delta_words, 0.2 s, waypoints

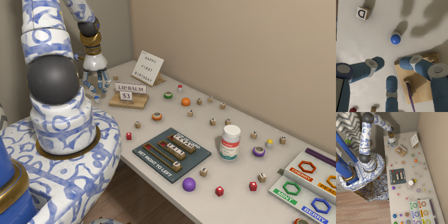R -273 550 975, 1 100 -1, 84 -1 54, 27, tips 0 -21 147, 18 10 147, -19 10 147. Base. Camera 1361, 0 56 83, 100 0 0

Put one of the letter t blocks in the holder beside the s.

R left 30 down 5 away 55 tipaway 1 cw 7 open 1i500500500m500500500 B500500500
